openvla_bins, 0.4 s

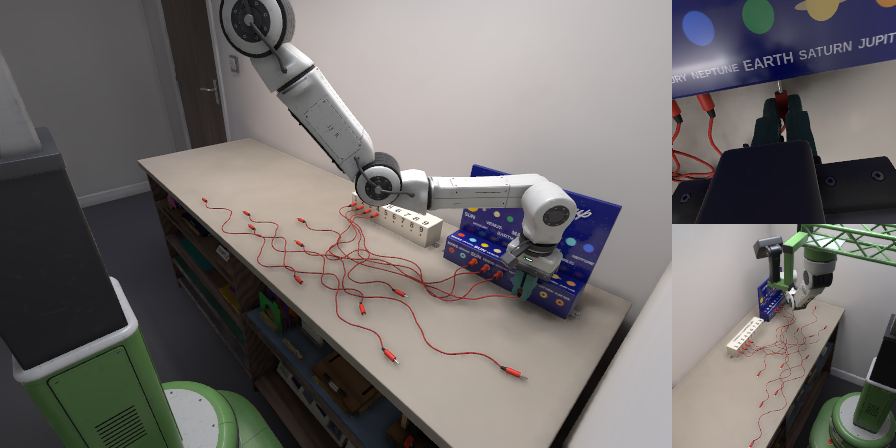R 428 154 796, 6 84 54, 66 37 -65, 10. Base. Camera 576, 0 -87 -50

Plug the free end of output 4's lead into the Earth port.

130 128 129 128 128 128 0 128 128 128
